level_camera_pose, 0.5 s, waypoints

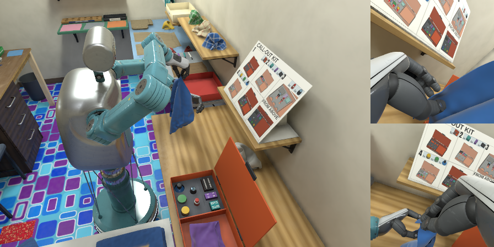R -19 548 948, 1 95 31, 100 0 -4, 0, tips 14 39 125, 21 46 124, 4 47 125. L 47 731 927, -2 7 -100, -100 0 2, 16, tips 15 -31 124, 21 -62 125, 4 -63 125. Base. Camera 1012, 0 66 75, 100 0 0
R495637487501595531600500496000t500500500i500500500m500500500 L512683482498507400400500502016t500500500i500500500m500500500 B500500500

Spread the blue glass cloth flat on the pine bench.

Rt505531486i498483491m501490495 L512685482498507400400500502015
